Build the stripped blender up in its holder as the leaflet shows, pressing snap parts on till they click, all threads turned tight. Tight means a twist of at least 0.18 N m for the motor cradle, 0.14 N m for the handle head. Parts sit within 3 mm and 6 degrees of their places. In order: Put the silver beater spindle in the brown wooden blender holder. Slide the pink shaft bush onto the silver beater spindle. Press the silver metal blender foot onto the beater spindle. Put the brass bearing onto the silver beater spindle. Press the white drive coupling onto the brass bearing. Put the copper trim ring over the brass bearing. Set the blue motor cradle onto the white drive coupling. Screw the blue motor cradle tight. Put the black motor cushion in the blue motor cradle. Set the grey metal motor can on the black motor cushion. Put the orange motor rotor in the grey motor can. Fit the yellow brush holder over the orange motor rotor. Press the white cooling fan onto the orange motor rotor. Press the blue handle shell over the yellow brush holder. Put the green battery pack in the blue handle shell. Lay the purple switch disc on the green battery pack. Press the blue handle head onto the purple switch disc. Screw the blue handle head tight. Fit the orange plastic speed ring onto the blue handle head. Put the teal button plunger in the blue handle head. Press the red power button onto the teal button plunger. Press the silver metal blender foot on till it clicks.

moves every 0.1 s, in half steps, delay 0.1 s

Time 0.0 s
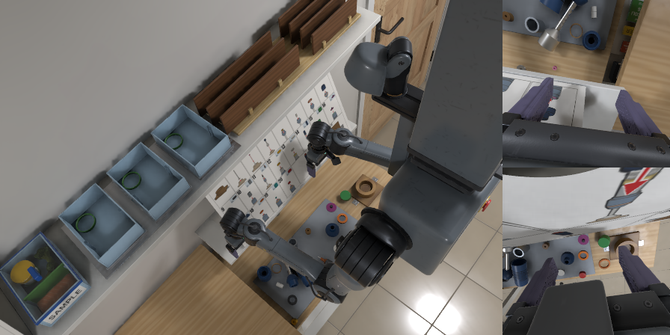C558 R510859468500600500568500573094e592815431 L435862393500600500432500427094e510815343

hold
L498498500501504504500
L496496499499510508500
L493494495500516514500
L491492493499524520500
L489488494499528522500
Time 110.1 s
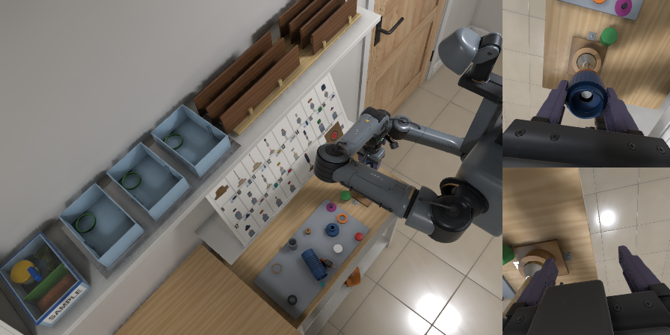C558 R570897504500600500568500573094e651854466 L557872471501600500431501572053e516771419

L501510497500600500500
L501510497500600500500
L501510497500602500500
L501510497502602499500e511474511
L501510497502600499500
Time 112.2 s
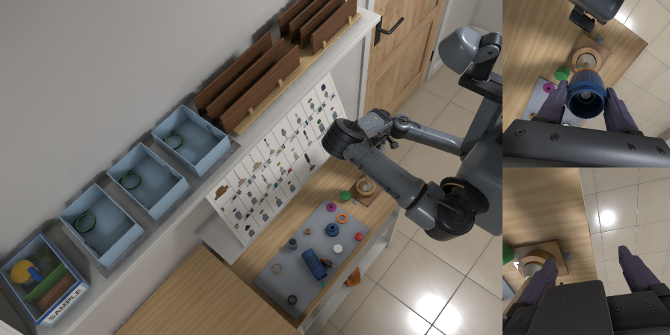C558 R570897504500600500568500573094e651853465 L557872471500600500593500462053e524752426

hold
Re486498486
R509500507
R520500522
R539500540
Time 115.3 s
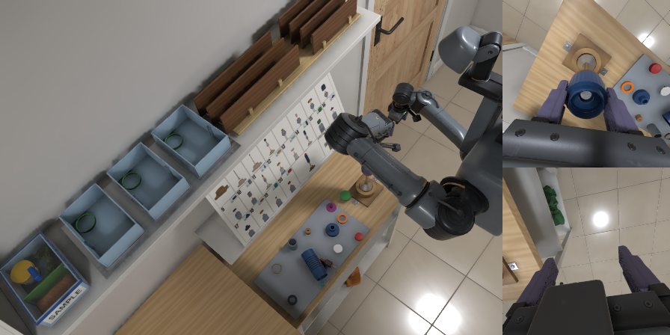C558 R597897533500600500568500573094e652853465 L557872471500600500467500406053e527749428

L503520492500500500513
hold
hold
hold
L503512497500500500500
hold
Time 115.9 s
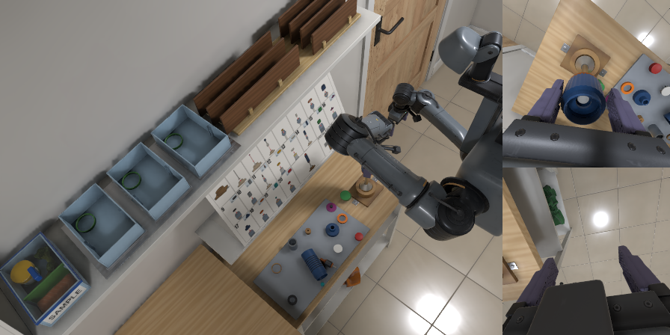C558 R597897533500600500568500573094e652853465 L557875470501600500466500406066e527750428

L498498501500494500500
L500498500500474500500
L500498500500450500500
L499496503500426500500
L499496503500408500500
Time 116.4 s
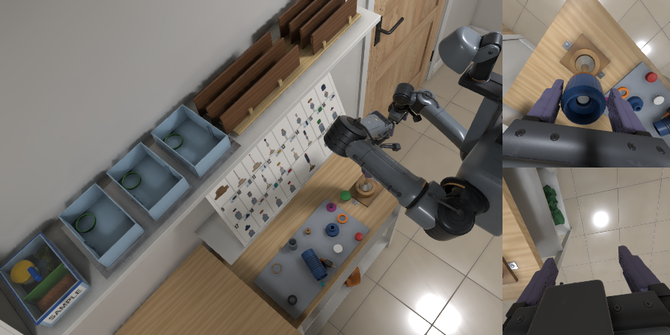C558 R597897533500600500568500573094e652853465 L557874470500600500486500401066e525752427

L500498500500400500500
L500500500500400500500
L500500500500402500500e487524490
L500500500500400500500
L500500500498400501500
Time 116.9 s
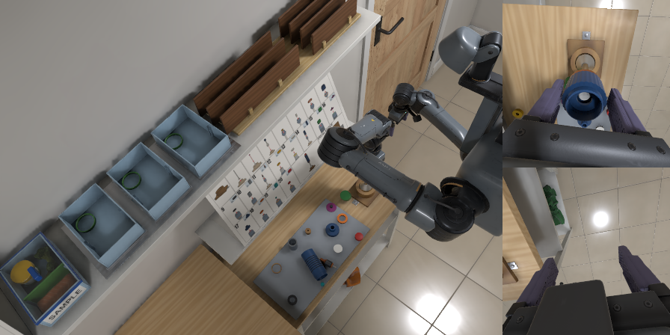C558 R597897533500600500568500573094e652853465 L557873470501600500570500428066e520759423

L502500499498400501500
L500502500500400500500
L500502500500400500500
Re500500500 L500500500500400500500e492522492
L500500500500400500500
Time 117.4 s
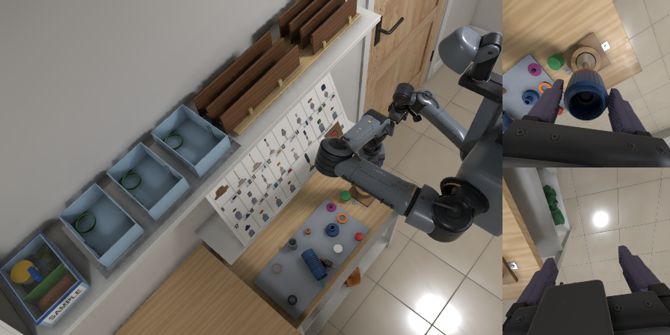C558 R597897533500600500568500573094e652853465 L557873470501600500599499516066e517767420

L502502499500400500500
L502502499498400501500
L500500500498400501500
L498500501500400500500e498522496
L498500501500400500500e500502500
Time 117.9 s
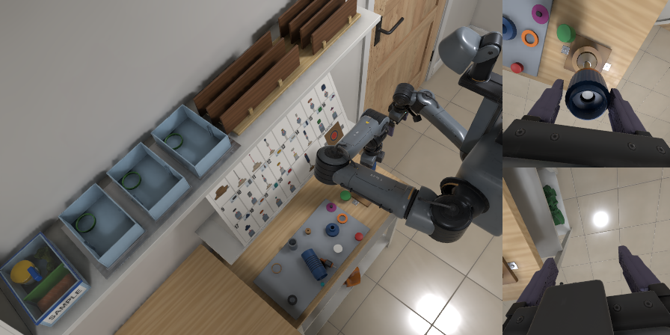C558 R597897533500600500568500573094e652853465 L557873470500600500544500590066e515775418

L500500500500400500500e501496502
L501500502500400500500
L502500499500400500500e501496502
L500500500500400500500
L499500503500406500500e500504500
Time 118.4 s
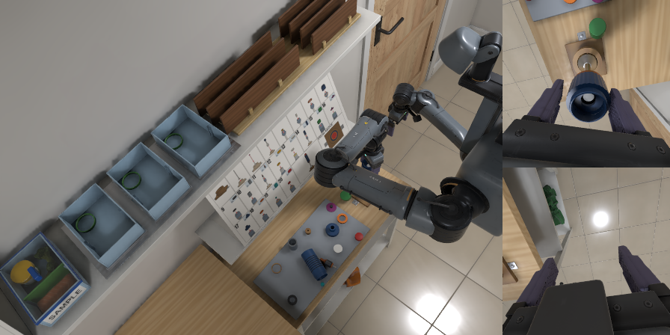C558 R597897533500600500568500573094e652853465 L557873470500600500451500587066e515775418

L500502500497420499500e501496502
Re500498500 L500500500500442500500e502490504
L500498500500470500500
L500500500
hold
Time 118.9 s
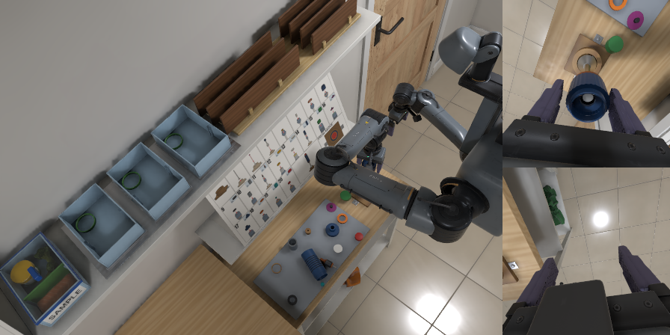C558 R597896533500600500568500573094e651853465 L557873471500600500409500542066e515775418

L500500500500500500460
L498500501500500500460
L500500500500500500460
hold
L500500500500500500460
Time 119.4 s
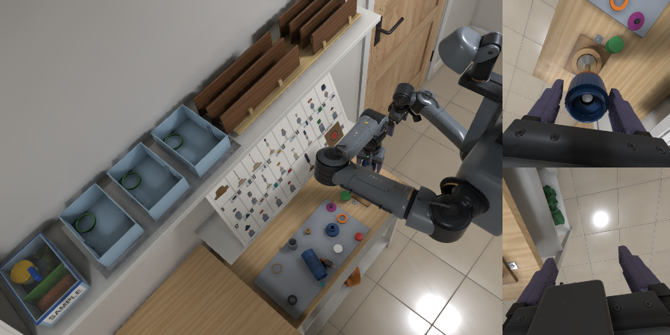C558 R597897533500600500568500573094e651853465 L557873471501600500409501541063e515775418

L502500499500502500490
L502500499500506500490
L502502499500526500490
L501504497500550500500
L501506497500574500500
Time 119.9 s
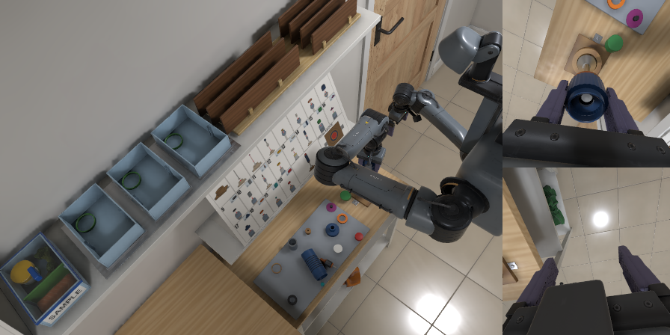C558 R597897533500600500568500573094e651853465 L557873471500600500413500549054e516774418

L501506497500592500500e505476511
L503508497500600500500
L503510497500602500500
L503510497500602500500e509476511
L503510497500602500500e509472511
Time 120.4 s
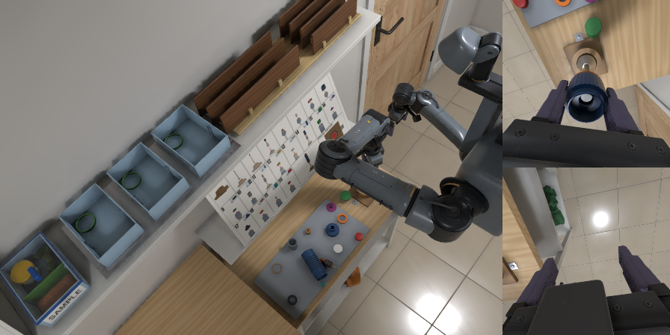C558 R597897533500600500568500573094e651854465 L557874470500600500479500598054e517768420

L504510494500602500500e512474512
L504510494499602498500
L504510494499602498500
L504510494499602498500
L504512494499602498500e517478515
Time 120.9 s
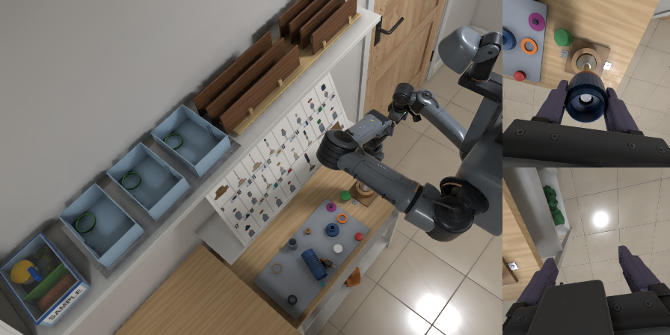C558 R597897533500600500568500573094e652853465 L557874470500600500568500573054e520760423

L504512494499602498500e520476516
L505514491497602499500
L506516489497602499500e508498508
L505518487497602499500e505506507
L504518488498602501500e499512503
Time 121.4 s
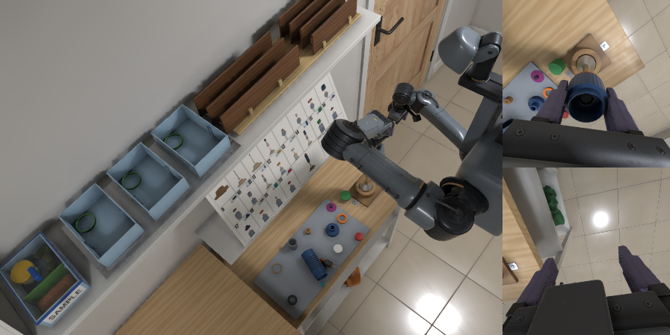C558 R597897533500600500568500573094e651853465 L557874471500600501597500477054e524754426

L504520488498602501500e499514503
L504520488498602501500e499514503
L504520488498602501500e502508504
L504520488498598501500e499512503
L504520488500580500500
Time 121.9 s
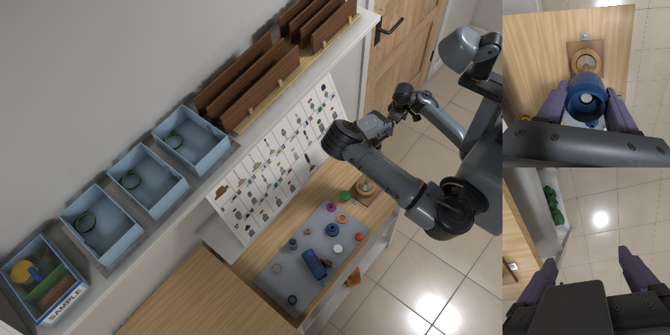C558 R597897533500600500568500573094e651853465 L557874471501600500537500407054e524754426

L504520488500560500500e502508504
L504520488500534500500e499516503
hold
hold
hold
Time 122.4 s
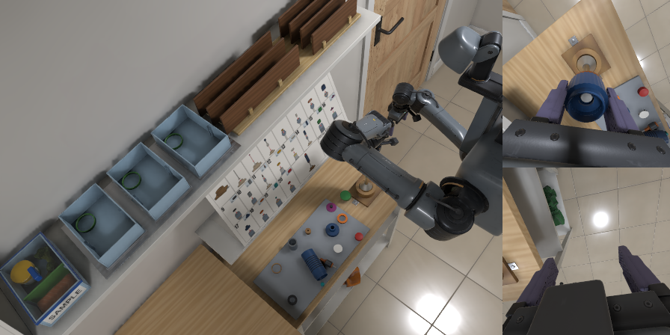C558 R596897533500600500568500573094e651853465 L557874471501600501505501400054e523754426

L502518490500504500500
L503516492499500498515
L502516495
hold
hold
hold
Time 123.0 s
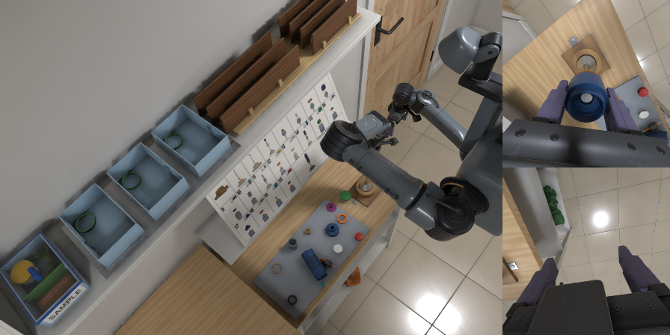C558 R597897533500600500568500573094e651853465 L557874471501600501505501400055e523754426

L501502502502500499500
L498498501
L490500498
L478502498
L462500498499502503500e485510485
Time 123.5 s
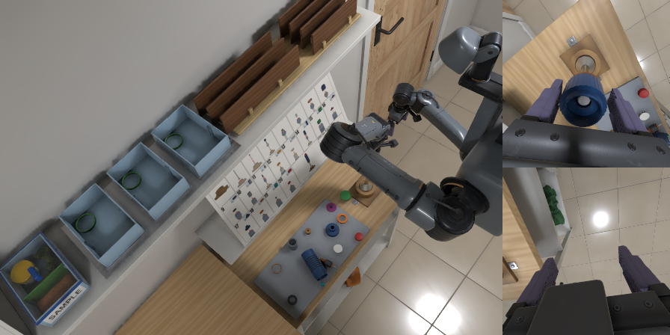C558 R597897533500600500568500573094e651853465 L556876470502600501505501400069e523756425

L453502496499504503491e477518477
L450506484498498501500e472512469
L446508470498490501500e469510461
L448512454500478500500e460522445
L455518439500468500500e449542426
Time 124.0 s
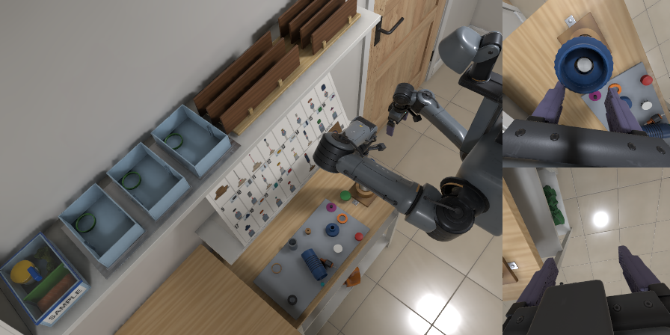C558 R597897533500600500568500573094e651853465 L542877465501600500509500400060e513760414

L457518429500464500500e449542415
L457518429500462500500e457542412
L456520432500462500500e467540416
L456520432498464501500e471524421
L457516433500464500500
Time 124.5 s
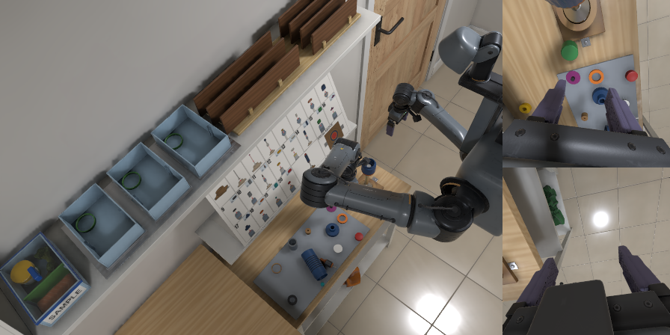C558 R597897533500600500568500573094e651853465 L532882448501600500540500408060e504769395

L456518432500462500500e484520420
Re502500499 L456518432500462500500e487530412
L456518432500464500500
L456518432500464500500
L456520432498464501500
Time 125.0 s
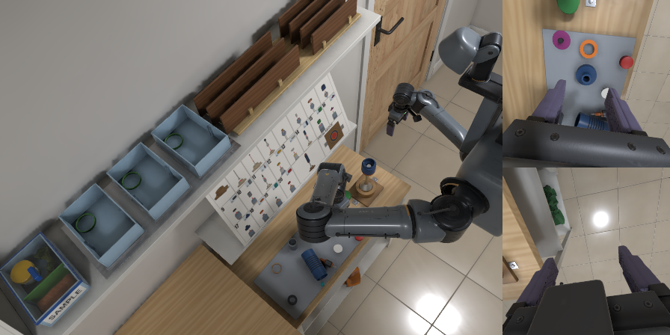C558 R597897533500600500568500573094e651853465 L519886429501600500569500428060e500774372

L456518432500464500500
L456518432500462500500
L457518429500462500500
L456518432500464500500e516512428
L456518432500464500500e518512434
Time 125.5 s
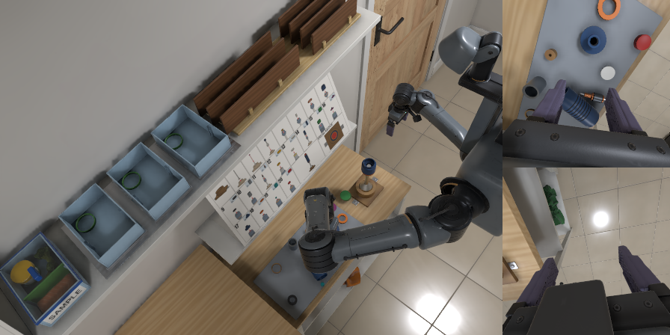C558 R597897533500600500568500573094e651853465 L508892410501600500590499457060e502777352

L456518432498464501500e517506443
L456518432498464501500
L456518432500462500500
L456516432500464500500
L456516432500464500500
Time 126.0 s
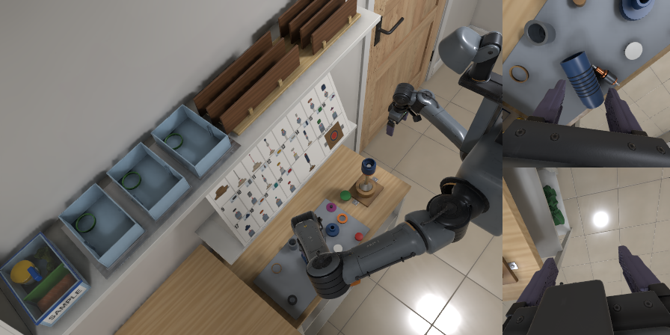C558 R597897533500600500568500573094e652853465 L495897391501600500600499491060e507779336

L457518433501464502500
L456518432501462502500
L456518432500462500500
L456518432500464500500
L457516433500464500500
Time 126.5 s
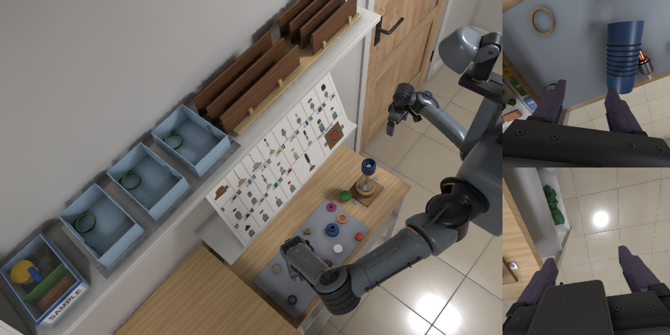C558 R597897533500600500568500573094e652853465 L483901372501600500597499526060e511779327

L459516433498464501500
L464514446498472501500
L476510463500480500500
L486504482
hold
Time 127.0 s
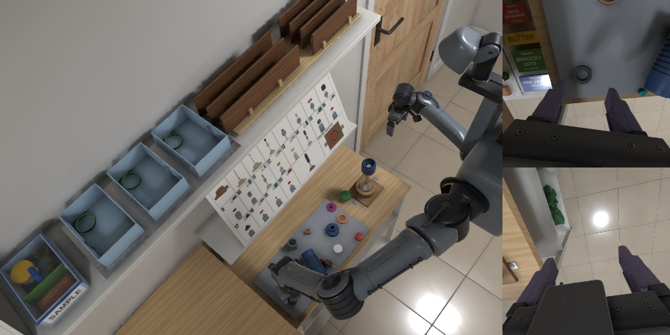C558 R597897533500600500568500573094e652853465 L473905357501600500585499552060e512781325

hold
hold
hold
L500516500500498500500
L499532503501498502500
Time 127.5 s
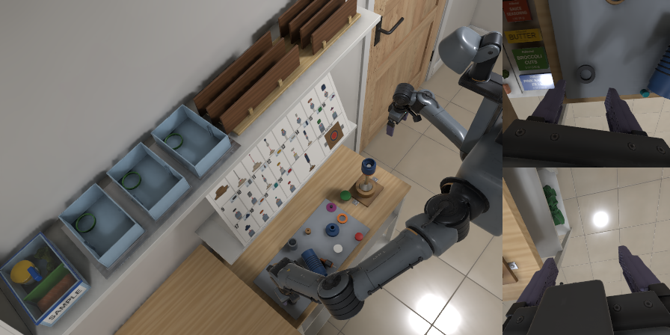C558 R597897533500600500568500573094e652853465 L473906356501600500585499553060e512782326

L499548503e486518530
L497554503
L495546504
L500534500
L501522497
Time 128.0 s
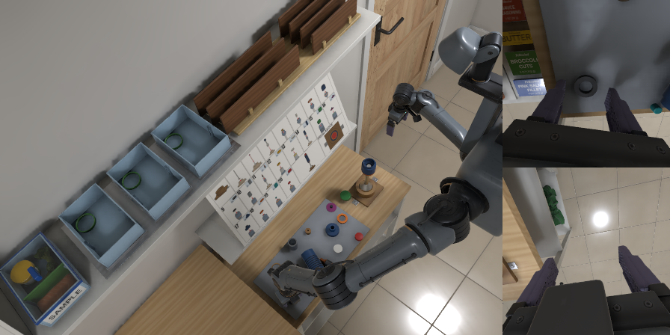C558 R597897533500600500568500573094e651854465 L472917357500600500584499554060e509787333

L499516498
hold
L501502502
hold
L500500500500500500460
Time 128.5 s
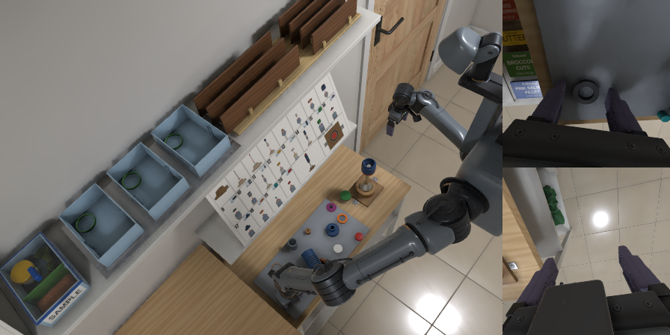C558 R597897533500600500568500573094e651854465 L472921357500600500584500554060e509789335

L500500500500500500460
L500500500500500500460
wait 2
L500500500500500500460
L500500500500500500464
hold
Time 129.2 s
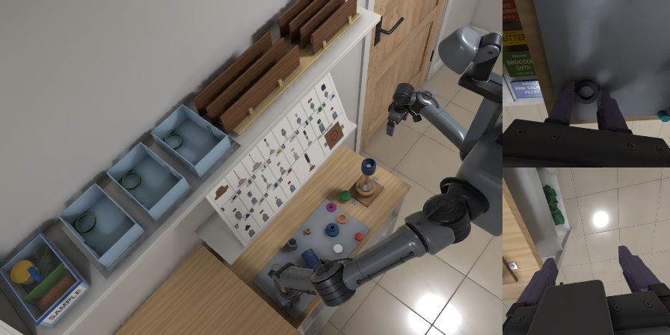C558 R597897533500600500568500573094e651854465 L472921357500600500584500554033e509789335

hold
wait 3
L500490500
L500476500
L500464500
L499454498
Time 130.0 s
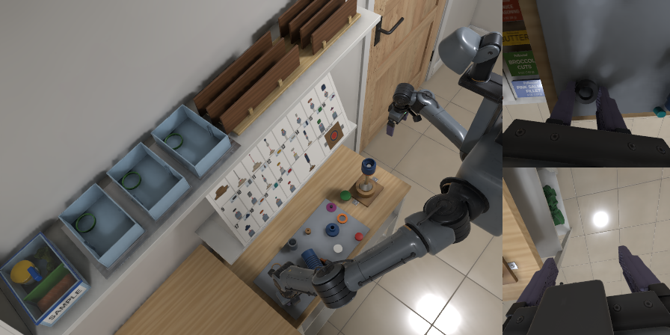C558 R597897533500600500568500573094e651854465 L472916357500600500584500554033e510786332

L500452500
L504450505500502500500
L520450526500512500500
L537450552500522500500
L549454571500528500500
